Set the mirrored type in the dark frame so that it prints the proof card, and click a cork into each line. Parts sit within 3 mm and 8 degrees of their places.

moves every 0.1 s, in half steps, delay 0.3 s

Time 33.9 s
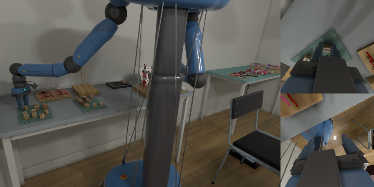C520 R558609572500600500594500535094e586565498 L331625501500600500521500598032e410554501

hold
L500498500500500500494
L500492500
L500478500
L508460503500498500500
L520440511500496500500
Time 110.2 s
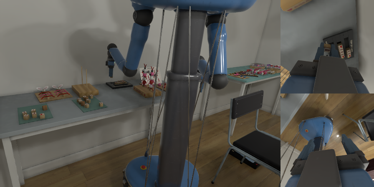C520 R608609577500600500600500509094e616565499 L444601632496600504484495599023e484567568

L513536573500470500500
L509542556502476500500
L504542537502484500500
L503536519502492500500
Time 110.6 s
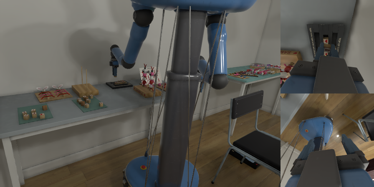C520 R608609577500600500600500509094e616565499 L448607653500600499455501589023e481557583

L501524506
hold
L498502500
hold
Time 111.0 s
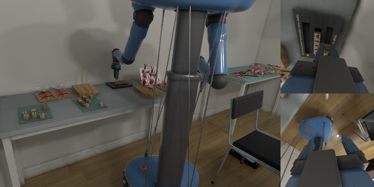C520 R608609577500600500600500509094e616565499 L449616660500600500446500584023e481554587

hold
hold
hold
hold
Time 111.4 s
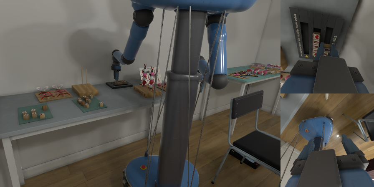C520 R608609577500600500600500509094e616565499 L449617660500600500446500584023e481554587

L502506500
L502514500
L500520500
L500522500
L502522500
L504518503
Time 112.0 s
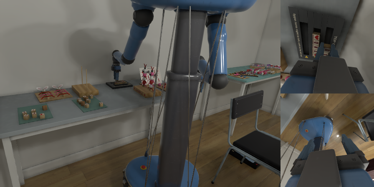C520 R608609577500600500600500509094e616565499 L449619660500600500446500584023e481554587

L504512503
L504506503
L504502503
hold
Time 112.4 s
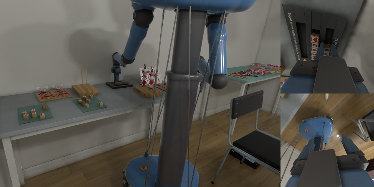C520 R608609577500600500600500509094e616565499 L450623661500600500446500584023e481554588

hold
hold
L500500500500498498510
L500500500500498498509
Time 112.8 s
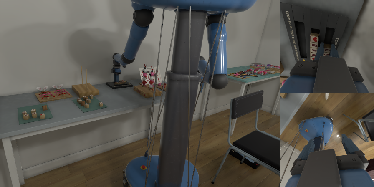C520 R608609577500600500600500509094e616565499 L450624661500600500446500584023e481553588

L500498500500500500500
hold
hold
hold
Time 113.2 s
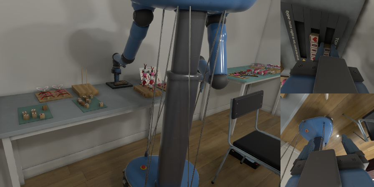C520 R608609577500600500600500509094e616565499 L450624661500600500446500584033e481553588

L500494500
L500480500
L497462491500504500500
L494448477500508500500
L484444449500516500500
